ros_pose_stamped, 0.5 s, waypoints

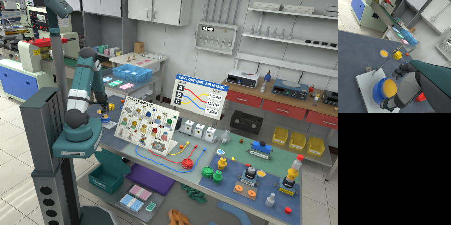R 91 496 929, 0 0 -100, 9 100 0, 67, tips 15 4 125, 24 87 126, 6 86 126. Base. Camera 429 -1027 1786, 9 88 -47, 99 -5 9
pose: {position: {x: 0.0911, y: 0.4964, z: 0.9286}, orientation: {x: 0.046, y: 0.999, z: 0.001, w: 0.000}}
gripper: {position: 0.0671}
thumb: {thumb_x: 0.0152, thumb_y: 0.0044, thumb_z: 0.1247}
index: {index_x: 0.0240, index_y: 0.0866, index_z: 0.1257}
middle: {middle_x: 0.0063, middle_y: 0.0864, middle_z: 0.1255}
base: {forward: 0.0000, left: 0.0000, turn_left: 0.000}

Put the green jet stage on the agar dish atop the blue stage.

pose: {position: {x: 0.0907, y: 0.4969, z: 0.9718}, orientation: {x: 0.046, y: 0.999, z: 0.001, w: 0.001}}
gripper: {position: 0.0857}
thumb: {thumb_x: 0.0151, thumb_y: -0.0036, thumb_z: 0.1246}
index: {index_x: 0.0239, index_y: 0.0969, index_z: 0.1255}
middle: {middle_x: 0.0064, middle_y: 0.0976, middle_z: 0.1254}
